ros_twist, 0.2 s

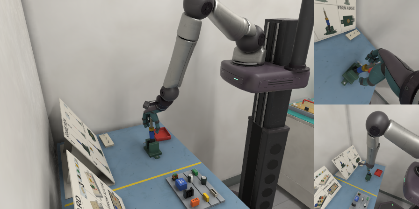R 492 -52 135, 0 0 -100, 45 -89 0, 64, tips 14 7 123, 21 87 125, 4 85 124, -13 83 122, -28 84 110. Base. Camera 660 913 660, -19 -90 -38, -98 21 -3

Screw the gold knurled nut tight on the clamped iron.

twist: {linear: {x: -0.002, y: 0.000, z: 0.001}, angular: {x: 0.00, y: 0.00, z: 0.00}}
gripper: {position: 0.063}
thumb: {thumb_x: -0.002, thumb_y: 0.011, thumb_z: 0.003}
index: {index_x: 0.000, index_y: 0.000, index_z: 0.000}
middle: {middle_x: -0.002, middle_y: -0.010, middle_z: 0.007}
ring: {ring_x: 0.000, ring_y: 0.000, ring_z: 0.000}
little: {little_x: -0.001, little_y: 0.015, little_z: -0.003}
cmd_vel: {linear: {x: 0.000, y: 0.000}, angular: {z: 0.00}}
